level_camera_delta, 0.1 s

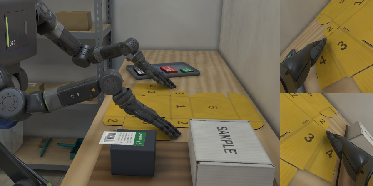R 20 495 1018, 1 100 0, 100 -1 1, 29, tips 56 104 74, 26 142 99, 4 155 100, -17 145 98, -40 123 85. L 55 495 1522, 0 100 0, -99 0 15, 29, tips 55 -104 74, 26 -142 100, 4 -155 100, -17 -145 98, -40 -123 85. Base. Camera 1302, 0 32 95, 100 -1 0

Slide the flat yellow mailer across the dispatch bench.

R476498502500500501499t500500500i501503495m500498503r500500500l500500500 L479499502500501500499t501500500i500499498m500502503r500500500l500500500
